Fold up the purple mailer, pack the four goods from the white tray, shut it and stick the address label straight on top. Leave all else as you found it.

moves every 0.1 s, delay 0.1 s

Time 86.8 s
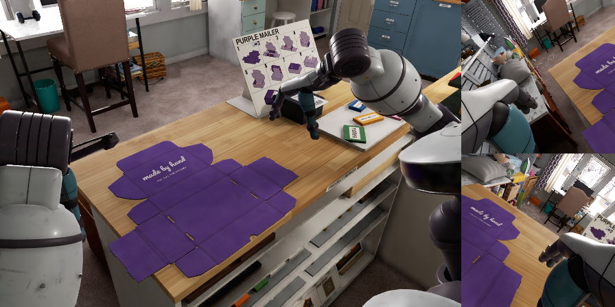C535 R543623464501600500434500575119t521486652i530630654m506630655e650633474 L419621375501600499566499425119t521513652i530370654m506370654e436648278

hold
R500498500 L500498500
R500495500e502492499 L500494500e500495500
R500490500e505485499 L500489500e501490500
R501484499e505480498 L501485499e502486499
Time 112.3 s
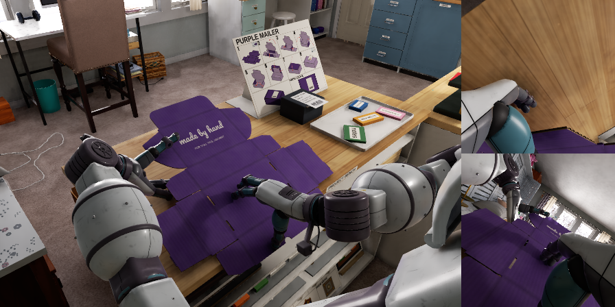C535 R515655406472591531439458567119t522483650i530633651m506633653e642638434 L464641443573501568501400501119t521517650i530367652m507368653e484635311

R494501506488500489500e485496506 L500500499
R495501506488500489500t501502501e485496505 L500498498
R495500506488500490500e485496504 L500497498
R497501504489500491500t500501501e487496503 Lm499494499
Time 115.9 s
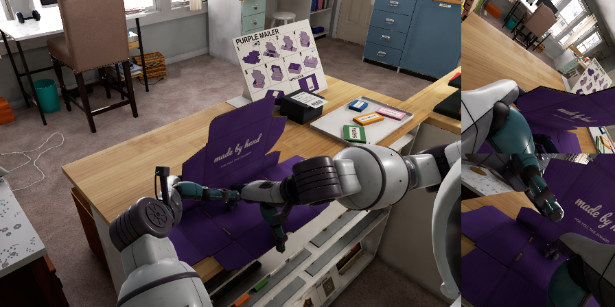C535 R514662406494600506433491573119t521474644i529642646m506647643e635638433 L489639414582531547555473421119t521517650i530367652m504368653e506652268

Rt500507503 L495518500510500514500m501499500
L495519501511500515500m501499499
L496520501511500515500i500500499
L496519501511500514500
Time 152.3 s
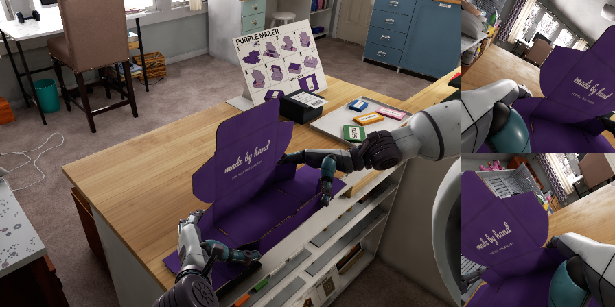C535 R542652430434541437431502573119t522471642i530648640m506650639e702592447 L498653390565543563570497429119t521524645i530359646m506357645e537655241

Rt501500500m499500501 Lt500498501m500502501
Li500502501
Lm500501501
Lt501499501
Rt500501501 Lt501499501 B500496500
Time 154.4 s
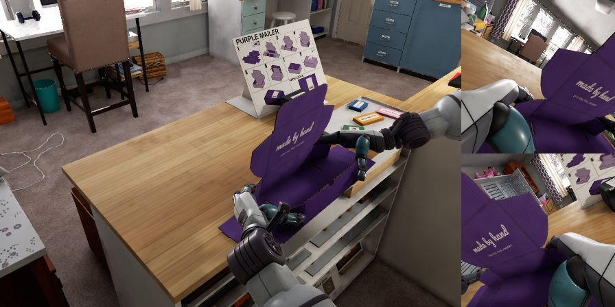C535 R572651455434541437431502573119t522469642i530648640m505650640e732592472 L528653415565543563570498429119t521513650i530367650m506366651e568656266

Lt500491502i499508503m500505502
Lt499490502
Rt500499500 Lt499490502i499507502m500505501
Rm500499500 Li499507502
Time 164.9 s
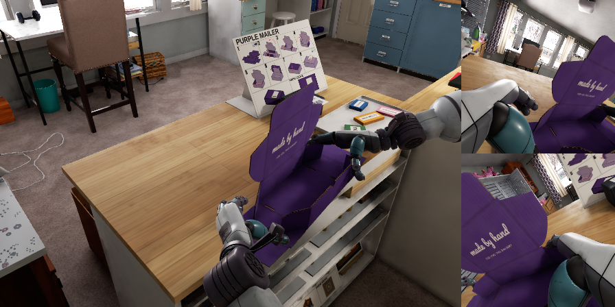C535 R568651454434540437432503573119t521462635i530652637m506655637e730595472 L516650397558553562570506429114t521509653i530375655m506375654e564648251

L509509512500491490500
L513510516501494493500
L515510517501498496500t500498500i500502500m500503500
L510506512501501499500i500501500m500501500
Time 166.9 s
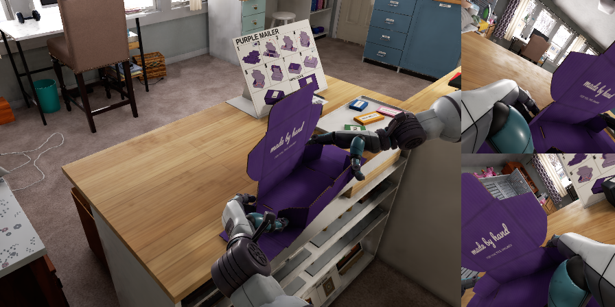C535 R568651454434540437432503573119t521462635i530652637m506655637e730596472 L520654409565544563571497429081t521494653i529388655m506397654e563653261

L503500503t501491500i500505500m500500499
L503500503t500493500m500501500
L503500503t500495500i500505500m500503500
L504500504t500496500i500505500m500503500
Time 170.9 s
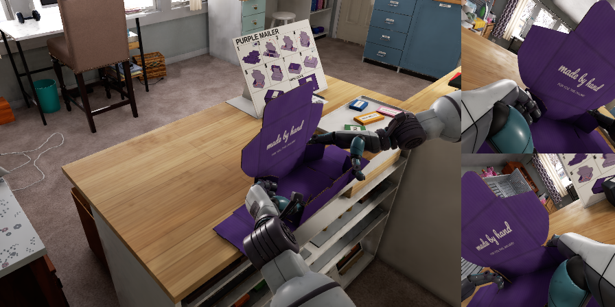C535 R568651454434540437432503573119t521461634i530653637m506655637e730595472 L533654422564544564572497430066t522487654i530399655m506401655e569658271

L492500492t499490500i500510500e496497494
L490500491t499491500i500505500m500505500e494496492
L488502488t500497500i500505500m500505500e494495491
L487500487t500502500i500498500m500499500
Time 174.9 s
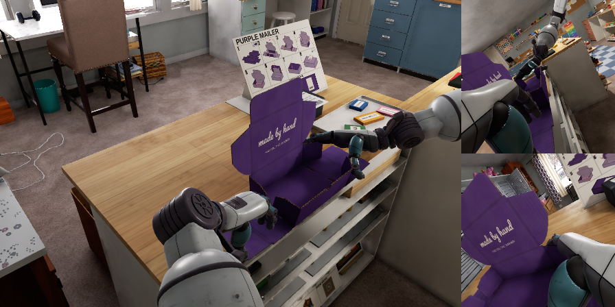C535 R567651455434540437432503573119t522459632i530655636m506657635e729595472 L513653387520596521438529427069t521487654i530397655m506397655e520627256

hold
hold
L497513499504501496500
L495525498507501493500
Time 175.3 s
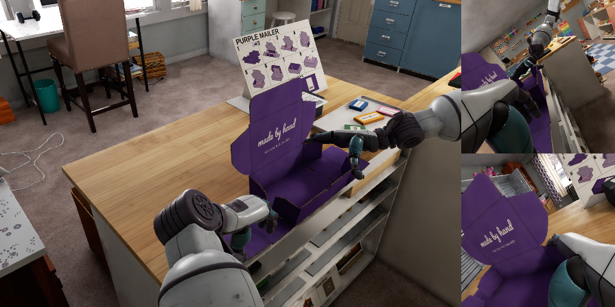C535 R567651455434540437432503573119t521460633i530655636m506657635e729595472 L512654386519596522437529428069t521487654i530397655m506397655e521628256

L502523504507501493500
L511510512505501496500
Rt501500500 L517498516
L517489515
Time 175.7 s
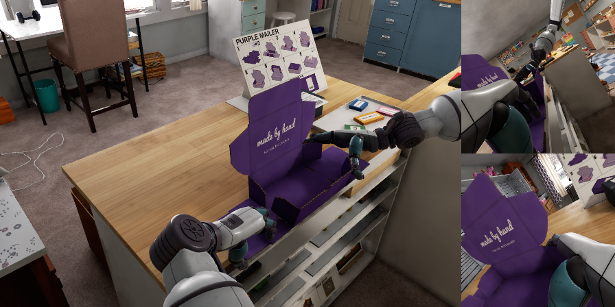C535 R567651455434541437432503573119t521460633i530655636m506657635e729595472 L515661389527592530439540432071t521488654i530397655m506397655e526634259

Ri500499500 L514480512
L510473508501500499500
Ri500498501 L508470507t501493500
L509470508501500499500t501492500
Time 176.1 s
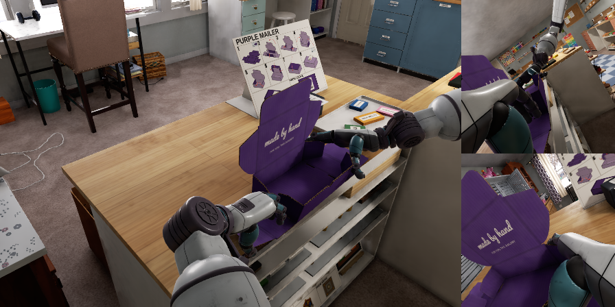C535 R567651456434540437432503573119t520459633i530656634m506657635e729595473 L520652394527591530439541432075t521492653i530397655m506397655e524633261

Ri500497502 L511472510502500498500t501492500
Rt502502501 L513474511503500497500t500493500e500506511
L515476513505500495500t500494500
Ri501497502 L517478514506500494500
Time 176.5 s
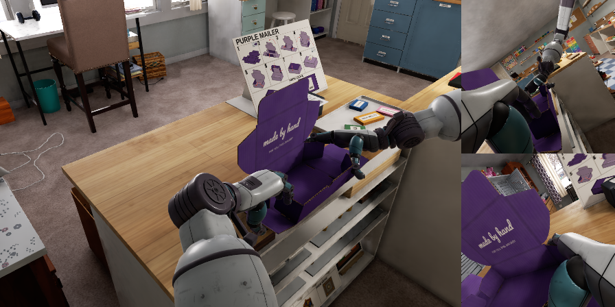C535 R567651455434540437432503573119t521459632i530655635m506657635e729595473 L524640398530590533440544433069t522486653i530397655m506397655e523635265

L518482516508500493500t500497500
L519486517510500491500
L521491518511500490500t500499500
L522494519511500490500
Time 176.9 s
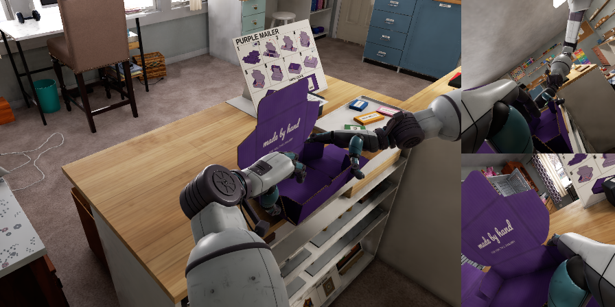C535 R567651455434540437432503573119t522460633i530654636m506657635e729595473 L532632406539581544446559440067t521485653i530397655m506397655e529642271

L523498520509500491500
Ri500499501 L518501517507500493500i500502500m500502500
L494499502506500495500t500501500i500505500m500505500
L469495484505500496500m500505500
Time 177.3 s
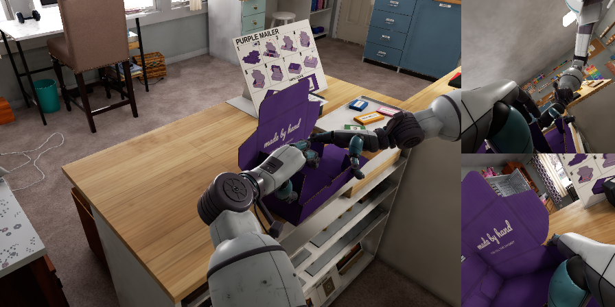C535 R567651455434540437432503573119t521460633i530655635m506657635e729595473 L540630413548570553453571448068t522486653i530398655m506398655e537648276

L455493475504500496500i500505500m500505500
Rm500500499 L452493473504500496500t500494500i500502500m500500499
Rt499500500 L452496474504500497500t500493500
Rm500501500 L454501475503500497500t500491500i500503500m500501500
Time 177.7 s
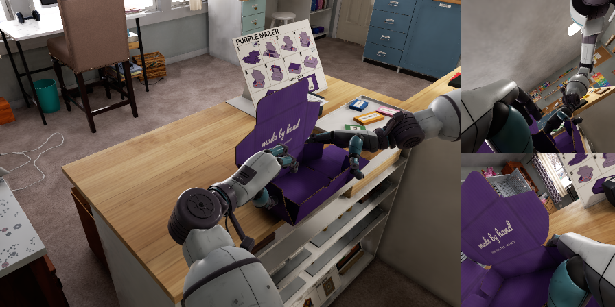C535 R567651455434540437432503573119t522460633i530654636m506657635e729595472 L522627403552563558458577453060t522483653i530403655m506402654e535646272

Ri500500499m500500501 L455511475502500498500t500492499i500504499m500503500
L456520475502500498500t500493499i500506499m500505500
L458525475t500504500i500498500m500501500
Rt500499500 L461527478501501499500
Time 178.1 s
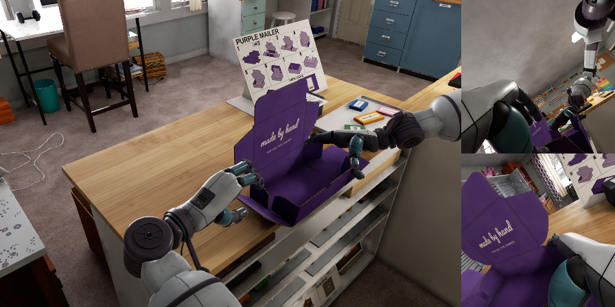C535 R567651455434540437432503573119t521460633i531654635m506657635e729595473 L504633393554559561461581456047t522474652i530408654m506405654e533645271

L474535487
Ri500500501 L489541497500500500500e502503505
L498529501
L499510500
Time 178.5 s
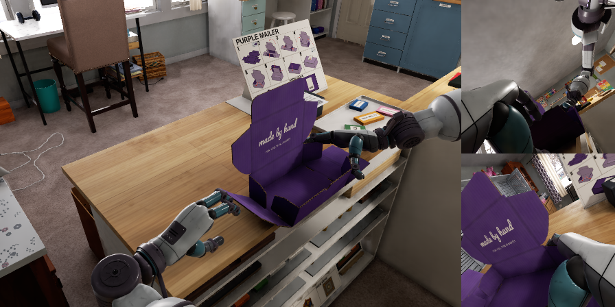C535 R567651455434541437432503573119t521459633i531655635m506657635e729595472 L496648388555557562462582458056t522480653i530404654m506404654e533646274

Rt500501500
Ri499500500 L500500499499500500500
hold
hold
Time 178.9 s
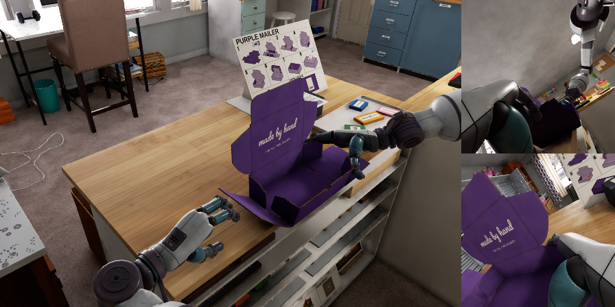C535 R567651455434540437432503573119t521459632i530655635m506657636e729595472 L495648388555557561462582457056t522480653i530404654m506404654e533645273

L508506509
Ri500499500 L516512517
L520510520500501500500
R500500500 L519503519
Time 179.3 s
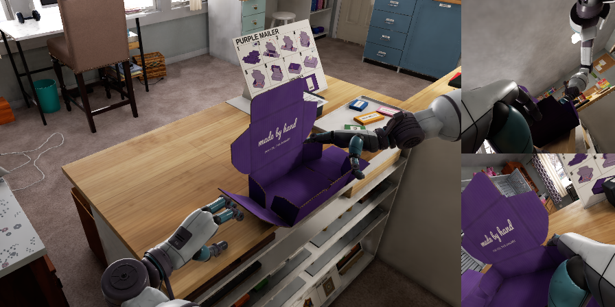C535 R567651455434541437432503573119t521459632i530655635m506657636e729595472 L500652393555557561462582457056t522480653i530404654m506404654e536648276

L518492518
L519484516
Rt500501501 L519480516
Ri500499501 L519481517
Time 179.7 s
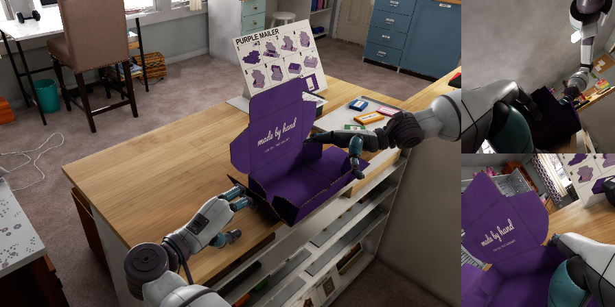C535 R567651455434540437432503573119t521459632i530655635m506657636e729595472 L508648400555558560461582457056t522480653i530404654m506404654e538650279

L520485519e502502506
L522490520m500499501
L524494521
L524495521500500500500
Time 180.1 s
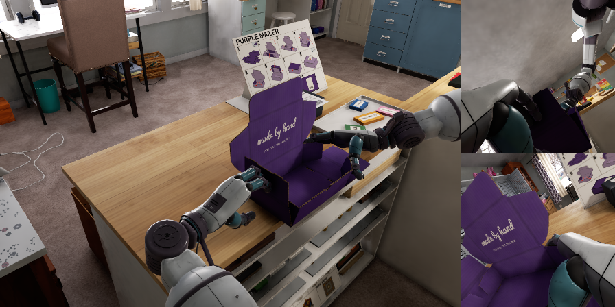C535 R567651455434540437432503573119t521460633i530655635m506657636e729595472 L517642409555558560461582457056t522480653i530405654m506404655e539651282

L524499521499500501500
L522503520498499503500t500498500i500501500m500503499
L516506514495499505500m500502499
L508504507492500508500t500493500i500503500m500502499
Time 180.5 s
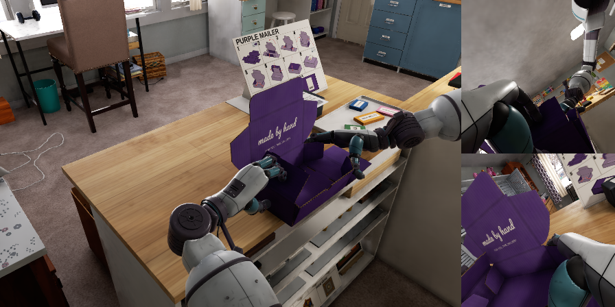C535 R567651455434540437432503573119t521459633i530655635m506657636e729595472 L526642417553561559459579455053t522480653i530406654m506405654e540652285

L503503503490500510500t500489499i500506500m500503500
L502503502490500509500t500489499i500507500m500504500
L501503501494500505500t500504500i500499500m500500501
Lt500507501
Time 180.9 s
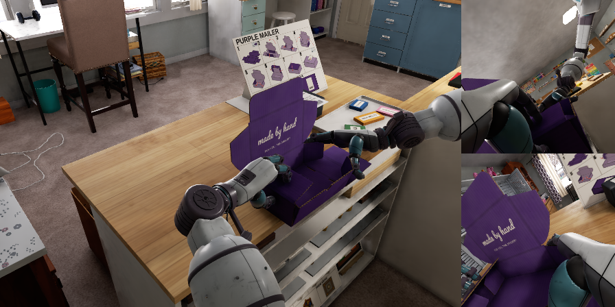C535 R567651455434540437432503573119t521459633i530655635m506657636e729595472 L527644418545574549450567445042t522471652i530409655m506407654e533648284

Rm500500499 Lt500508501i500497500
Lt500503500i500499500
Rm500498502 L501501501500500501500t500497500i500501500
Rm500495504 L500501501499500501500t500494500i500505500
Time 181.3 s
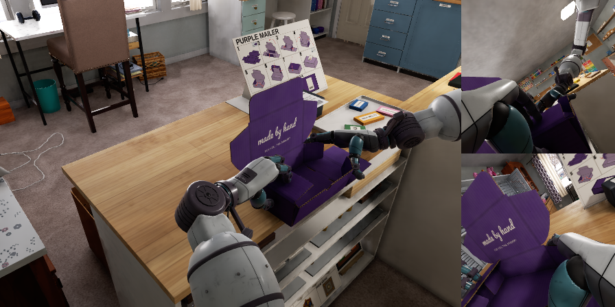C535 R567651455434540437432503573119t521459633i530655635m506657635e729595472 L527644418545575549450567445051t521478653i530407654m506407654e533648284

R500500500500501500500m500495505 L499502501498501501500
R499500501500502500500m500495504 L498502501498501502500t500496500i500501500
R499500501500502500500t501504503i500498501m500501499 L497502501497501503500i500502500m500501500
R499500501500502500500t501505504i500497502 L497502500497501503500t500496499i500504499m500503499
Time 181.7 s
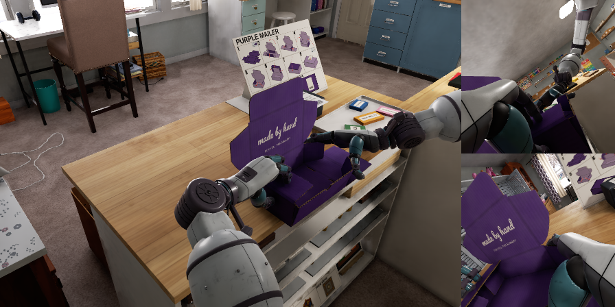C535 R567651455433540438433503574119t521459633i530654636m506651640e730597471 L527644419544577547448564444044t522472653i530408655m506406655e531647284

R500500501500502500500t500506504i500497502m500501499 L498502500497501503500t500497499
R500500501t500504502m500498501 L498503499496500503500
Rt500502501i499497501 L498502499496500503500t500498500i500504500m500503500
Ri499498502 L499504499497500503500
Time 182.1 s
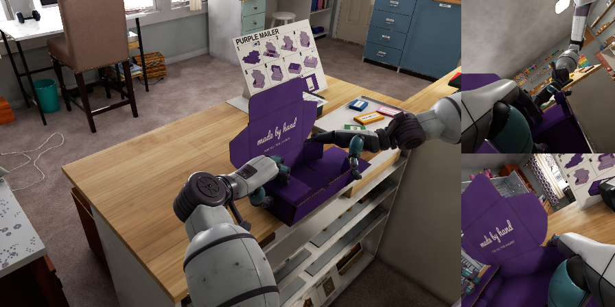C535 R567651456432540439434503575119t521464636i530652637m506652639e731598469 L526645418540581543444559441039t522469652i530411654m506408654e528645284

L500506500496500504500t500498500
Ri500498501 L501506501494500506500t500498500i500503500m500503500
Rt500501501i500498501 L502504502491500509500
L502504503489500510500
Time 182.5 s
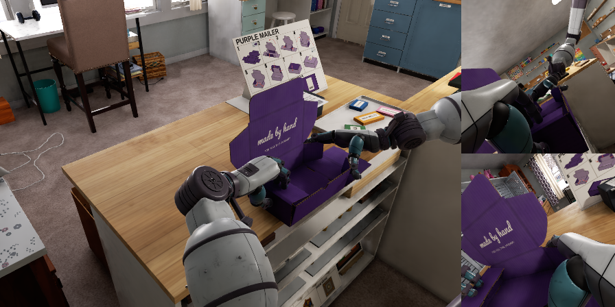C535 R567651456432540439434503575119t521464636i530651638m506651639e731598469 L526646418536585538441552438036t522467653i530412655m506409654e525644284

L503503504489500510500t500498500i500504500m500503500
R499500500 L503504503489500511500
R499500501i500498501 L504504503488500512500
R499499501 L504504504487500513500
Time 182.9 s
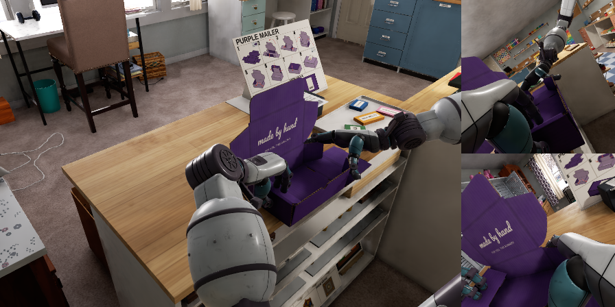C535 R567651456432540439434503575119t521465637i530651638m506651639e731599469 L527648419520596521434529431031t522466653i530415655m506413654e515637289

L503505504487499513500t500496499i500503499m500502499
L502507503488499511500
L501510502491500509500m500502500
L498509499496500504500t500496499
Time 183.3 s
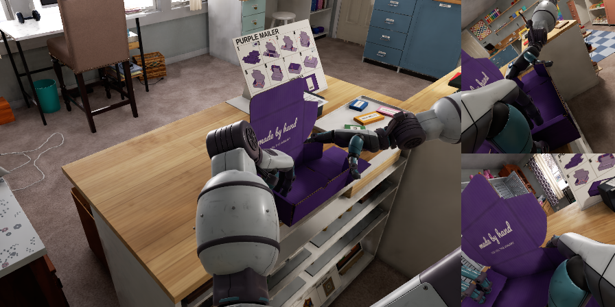C535 R567651456432540439434503575119t521464637i530650639m506651639e731598469 L527651419503600503432504427028t522465652i530417654m506414653e509634297

L496505496501500499500t501495499i500502500
L496501496504500496500i500503500m500502500
L498499498504500496500t501496499i500504499
L499498500503500497500t500495499i500505499m500503499
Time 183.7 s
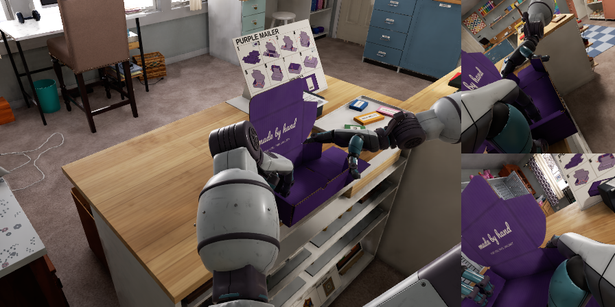C535 R567651456432540439434503575119t521464637i530650639m506651639e731598470 L526652418503600504432505427025t522462652i530418654m506415654e510634295

Lt500493499i499506499m500503499
Lt501492499m500503499
Lt501491498i500506498m500504499
Lt501490497i500507498m500504499
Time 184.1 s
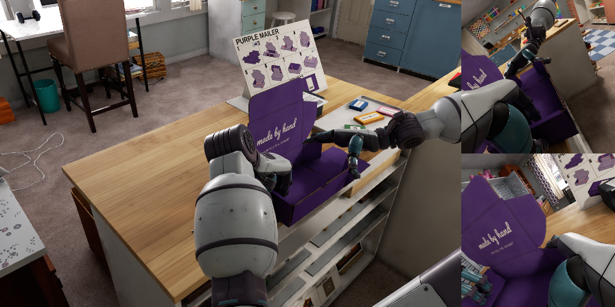C535 R567651456432540439434503576119t521465637i530650639m506651639e731598470 L526652418506600506432509427021t522461652i529420654m506417654e510634294

Lt501489497i500507498
Lt501489497m500503500
Lt501488497i500506499
Lt501491498i500505499
L501501503t500497499i500502499m500501499
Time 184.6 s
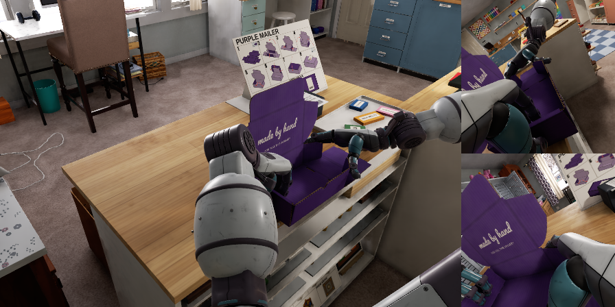C535 R567651456432540439434503575119t521464637i530650639m506651639e731598470 L526652418506600506432509427017t522458652i530423653m506420654e510634294

L501502506499501501500t500501500i500500499m500499500
Ri501499501 L501502508i500499500m500499500
L500502508t500500499i500498500m500498499
Lm500498499
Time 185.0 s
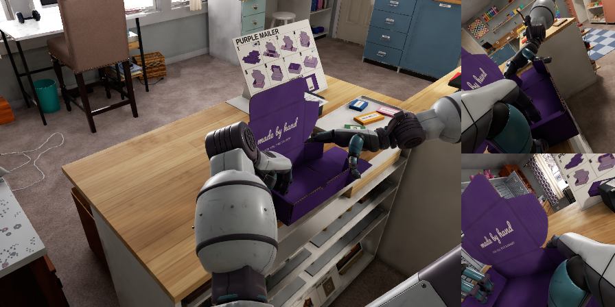C535 R567651456432540439434503575119t521464637i530650639m506651639e731598470 L526652421505600506431508428023t522463653i530422653m506418654e510634297

Rm500499501 Li500499500
Li500499500
Lt501496499
Ri500498501 L500501501t501495499m500500501
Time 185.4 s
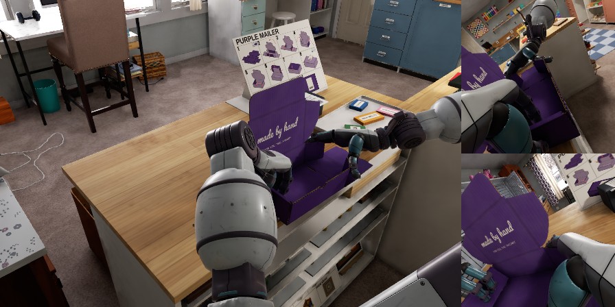C535 R567651456432540439435503576119t521464637i530650639m506650640e731598470 L526652421505600506431507428026t522464652i530419653m506417653e510634297

Rt500500501
Lt500494499
Li499501500
Ri500498501 Lt500493499
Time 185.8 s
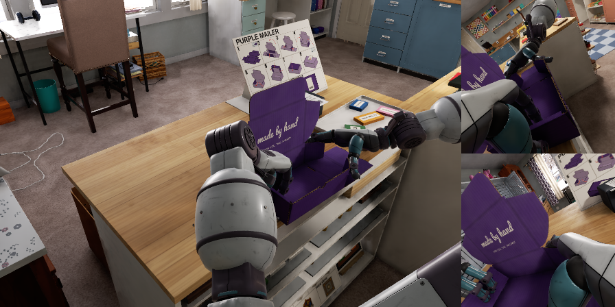C535 R567651456432540439435503576119t521464638i530650639m506650640e731598470 L526652421505600506431507428026t522464652i530419653m505416654e510634297

hold
R499501499500502500500 L500503502499501501500i500501500
R499501499500504500500m500499501 L499505504499502501500
R500502499500504500500 L499506506499502501500
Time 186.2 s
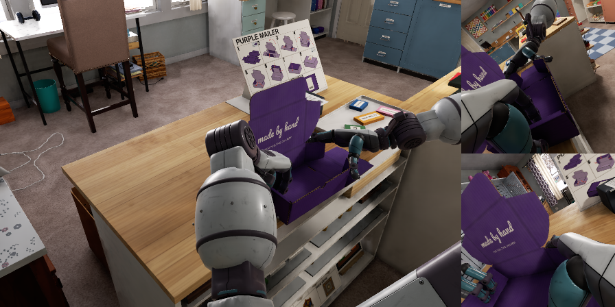C535 R567651456430540441437503577119t520464638i530649639m506650640e732602467 L525653422504600505430506429024t522462652i529419653m505416654e510634298

Rt501501501 L500505505499502500500t500500501i501498501m500499501
L500504503499502500500t500498500i501500500m500501500
L499502501t501492498i500504499m500503499
L498500499t502483495i499509497m501505498
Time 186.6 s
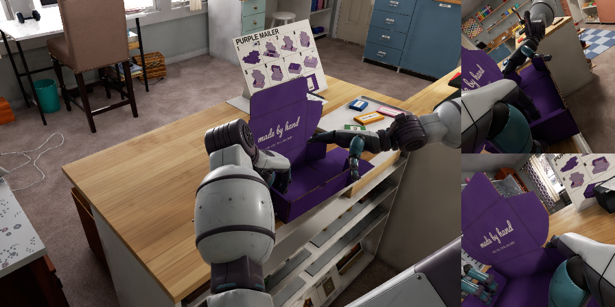C535 R567651456429541442438503578119t521464638i530649640m506649641e733603465 L525654423504600503428505431026t521464653i530419654m505416654e509634300

L498499498t502478493i499512497m501506498
Rt500501501m500499500 L498499499m500505499
L499499499t502481494i500511497m500506498
L499499499t503481494m500507498
